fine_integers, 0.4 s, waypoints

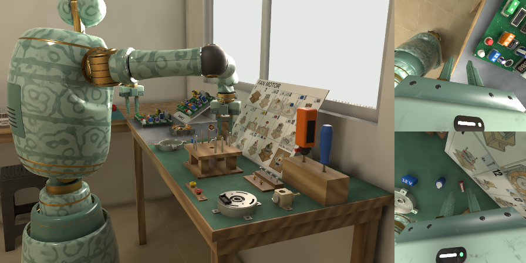R 529 -303 75, 0 1 -100, 59 -81 -1, 29. L 433 253 95, 0 0 -100, 99 -17 0, 32. Base. Camera -346 -1209 389, 61 75 -24, 77 -63 -1
52866,-30335,7480,-29776,-9697,-10,2862,43339,25318,9532,-23973,-20249,0,3162,0,0,0

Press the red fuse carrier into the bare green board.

52735,-31062,4613,-29806,-9690,-20,2862,43359,25332,9472,-23839,-20355,-58,3162,-7,-2,-1
